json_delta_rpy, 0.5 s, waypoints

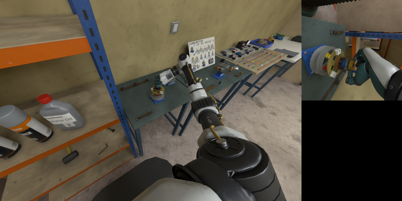R 555 -401 149, 68 31 -67, -41 91 0, 21, tips 16 22 107, 17 73 108, 7 43 74, -10 40 66, -21 39 60. Base. Head -31 46. Camera 75 -48 611, 57 -36 -74, -52 -85 1

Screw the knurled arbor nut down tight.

{"arm": {"position": {"x": -0.4, "y": -0.2, "z": -0.4}, "rotation": {"roll": 0.0, "pitch": 0.0, "yaw": 0.3}, "grip": 0.17, "thumb": {"thumb_x": 1.0, "thumb_y": 4.0, "thumb_z": 0.0}, "index": {"index_x": 0.0, "index_y": -4.5, "index_z": 0.0}, "middle": {"middle_x": 0.0, "middle_y": 0.4, "middle_z": -0.7}, "ring": {"ring_x": 0.0, "ring_y": -0.9, "ring_z": -0.5}, "little": {"little_x": 0.1, "little_y": 0.5, "little_z": -0.2}}, "base": {"forward": 0.0, "left": -0.3, "turn_left": 0.0}}
